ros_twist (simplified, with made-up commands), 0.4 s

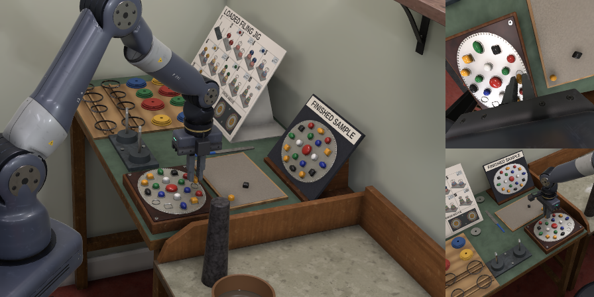R 494 -202 68, 0 0 -100, 72 -69 0, 12. Camera -943 -818 972, 83 32 -47, 39 -92 7

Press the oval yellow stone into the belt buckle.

twist: {linear: {x: 0.001, y: 0.000, z: -0.008}, angular: {x: 0.00, y: 0.00, z: 0.00}}
gripper: {position: 0.000}
